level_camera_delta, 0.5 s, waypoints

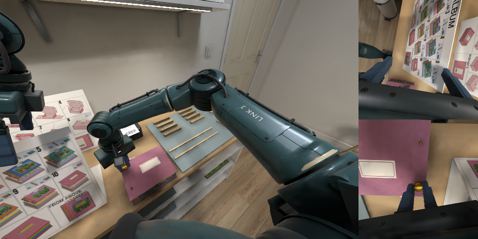R -214 425 259, 0 100 0, -66 0 -75, 19. L -350 193 180, -31 93 -21, -56 0 83, 108. Base. Camera 509, 0 61 80, 100 0 0

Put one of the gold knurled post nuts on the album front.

R494505505500500500495 L500500500
